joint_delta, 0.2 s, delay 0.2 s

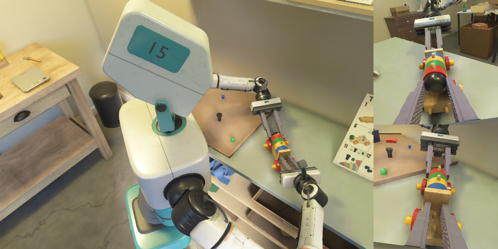R joints 50 48 -70 101 -69 32 -55, 491 -22 52, 23 87 -43, 97 -26 0, 20. L joints 64 36 -76 53 -34 81 -102, 521 107 59, -19 -92 -35, -98 20 0, 40. Torso joints 314. Base. Camera -5 -581 987, 15 69 -70, 94 -32 -12

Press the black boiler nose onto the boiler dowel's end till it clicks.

R503488495499493491509501 L500493504466502531485510
